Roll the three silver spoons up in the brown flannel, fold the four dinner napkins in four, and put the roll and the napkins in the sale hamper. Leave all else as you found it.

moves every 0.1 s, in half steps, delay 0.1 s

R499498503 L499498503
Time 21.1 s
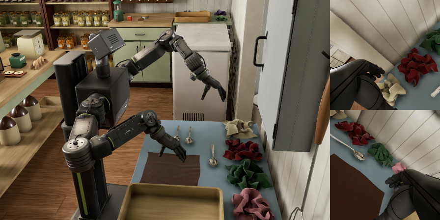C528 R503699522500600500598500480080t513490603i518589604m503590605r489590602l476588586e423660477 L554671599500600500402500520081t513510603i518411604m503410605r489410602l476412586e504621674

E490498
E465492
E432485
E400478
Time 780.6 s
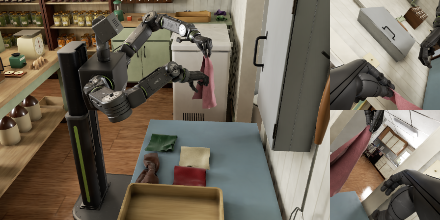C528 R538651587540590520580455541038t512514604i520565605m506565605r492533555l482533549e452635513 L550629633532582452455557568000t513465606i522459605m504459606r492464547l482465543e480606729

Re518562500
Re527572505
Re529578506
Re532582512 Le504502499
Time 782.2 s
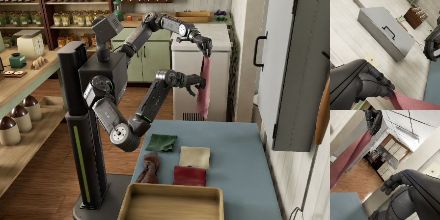C528 R534652579541587526574451547039t512513604i520565605m506566605r492533555l482533549e456671517 L550629633532582452455557568000t513465606i522459605m504459606r492464547l482465543e480607729

R459558461509484489500e402536473
R455568462509484489500
R454574460511484489500
R453580462511484489500
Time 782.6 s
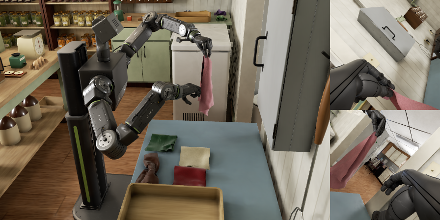C528 R528660573543584533567445550039t512513604i520565605m506566605r492533555l482533549e442676512 L550629633532582452455557568000t513465606i522459605m504459606r492464547l482465543e480607729

R453584462511484489500
R453586466509484489500
R455588466509486489500
R455586468509486491500
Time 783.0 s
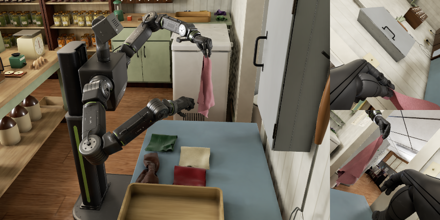C528 R521672567545579542559438552039t512513604i520565605m506566605r492533555l482533549e426680511 L550629633532582452455557568000t513465606i522459605m504459606r492464547l482465543e480607729

R458582469509488491500
R460576475507488491500
R465568480507490493500
R472558484505492493500
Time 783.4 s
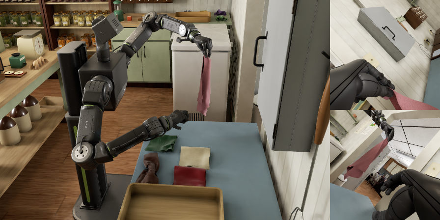C528 R515684563547574549552433553039t512513604i520565605m506566605r492533555l482533549e416692517 L550629633532582452455557568000t513465606i522459605m504459606r492464547l482465543e480607729

R476544489505494495500
R485528492
hold
R496506501500498500500
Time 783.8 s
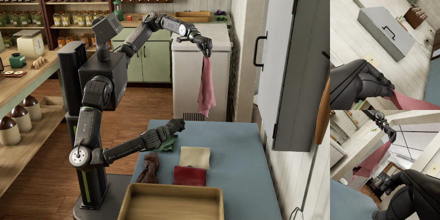C528 R512692561547571552547429553039t512513604i520565605m506566605r492533555l482533549e411699523 L550629633532582452455557568000t513465606i522459605m504459606r492464547l482465543e480607729

hold
hold
hold
hold
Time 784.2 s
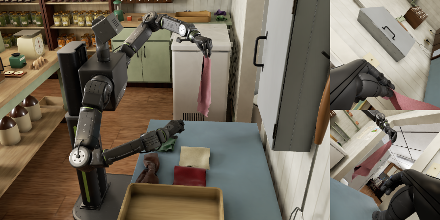C528 R511693560547571553547429553039t512513604i520565605m506566605r492533555l482533549e411700523 L550629633532582452455557568000t513465606i522459605m504459606r492464547l482465543e480607729

hold
R498498500
hold
hold
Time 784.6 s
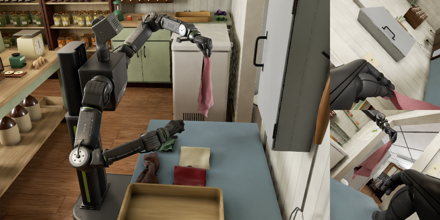C528 R511693560547571553547429553039t512513604i520565605m506566605r492533555l482533549e411700523 L550629633532582452455557568000t513465606i522459605m504459606r492464547l482465543e480607729

hold
hold
hold
hold
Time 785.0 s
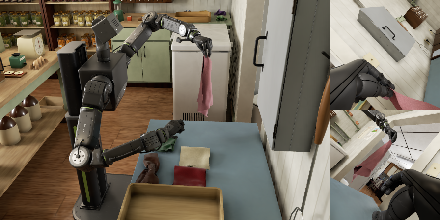C528 R511693560547571553547429553039t512513604i520565605m506566605r492533555l482533549e411700523 L550629633532582452455557568000t513465606i522459605m504459606r492464547l482465543e480607729

hold
hold
hold
hold
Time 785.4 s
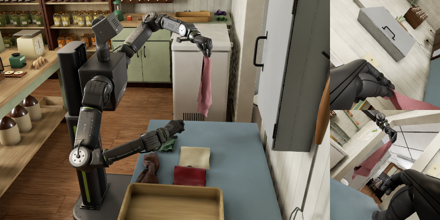C528 R511693560547571553547429553039t512513604i520565605m506566605r492533555l482533549e411700523 L550629633532582452455557568000t513465606i522459605m504459606r492464547l482465543e480607729

hold
hold
hold
hold
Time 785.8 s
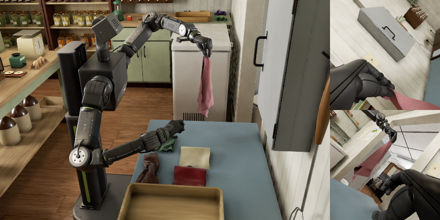C528 R511693560547571553547429553039t512513604i520565605m506566605r492533555l482533549e411700523 L550629633532582452455557568000t513465606i522459605m504459606r492464547l482465543e480607729

hold
hold
hold
hold
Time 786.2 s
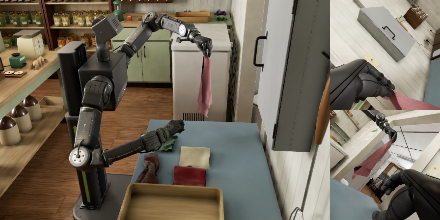C528 R511693560547571553547429553039t512513604i520565605m506566605r492533555l482533549e411700523 L550629633532582452455557568000t513465606i522459605m504459606r492464547l482465543e480607729

hold
hold
hold
hold
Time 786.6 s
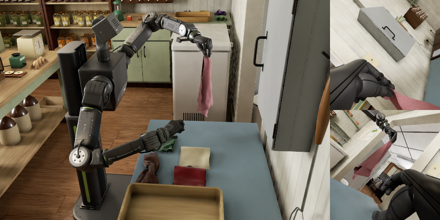C528 R511693560547571553547429553039t512513604i520565605m506566605r492533555l482533549e411700523 L550629633532582452455557568000t513465606i522459605m504459606r492464547l482465543e480607729

R505494505505502505500
R511488509508504513500m500499500
R520484514513508521500
R524480517516510526500t501501500i500499500m499500500
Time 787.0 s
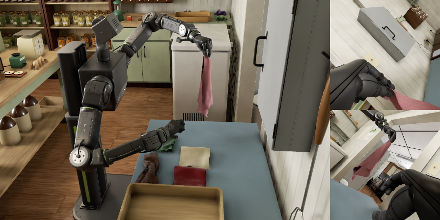C528 R512692561546571554549430551039t512513604i520565605m506566605r492533555l482533549e412699522 L550629633532582452455557568000t513465606i522459605m504459606r492464547l482465543e480607729

R529478520520512528500t501500500i500499500
R531476522522512531500t500501500
R535474524523512533500m500499500
R538472525525514535500m501500500
